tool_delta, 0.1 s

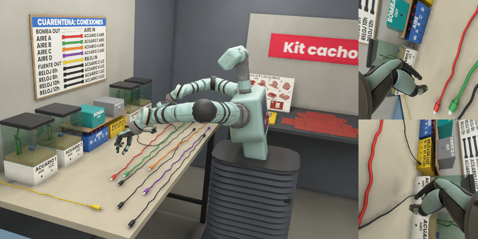R -92 599 1985, -23 85 48, -91 -1 -42, 8, tips 12 25 104, 13 54 105, 5 36 63. L -219 589 1342, -20 92 -33, 86 0 -52, 8, tips 13 -25 104, 13 -55 106, 5 -37 63. Base. Camera 1501, 2 30 95, 100 -7 0

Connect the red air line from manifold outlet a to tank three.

R491469508510505515501t500500500i499500501m500500500 L487508514497500494500t500500500i500500500m500500500 B500500500
